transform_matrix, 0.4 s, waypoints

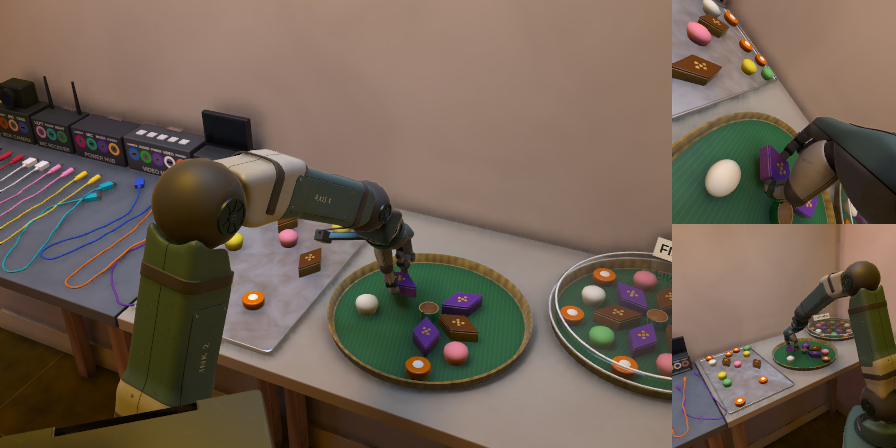R 431 -404 57, -9 -13 -99, 81 -59 0, 19, tips 16 23 124, 15 70 125, 7 44 68. Base. Camera -579 -85 849, 82 -17 -54, -22 -97 -3
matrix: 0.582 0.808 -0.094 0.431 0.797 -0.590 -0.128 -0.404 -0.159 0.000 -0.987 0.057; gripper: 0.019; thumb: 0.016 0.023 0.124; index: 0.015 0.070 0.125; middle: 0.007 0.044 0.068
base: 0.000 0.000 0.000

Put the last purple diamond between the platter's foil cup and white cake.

matrix: 0.568 0.818 -0.095 0.431 0.806 -0.576 -0.139 -0.405 -0.169 0.002 -0.986 0.037; gripper: 0.005; thumb: 0.016 0.026 0.123; index: 0.016 0.068 0.125; middle: 0.007 0.044 0.069
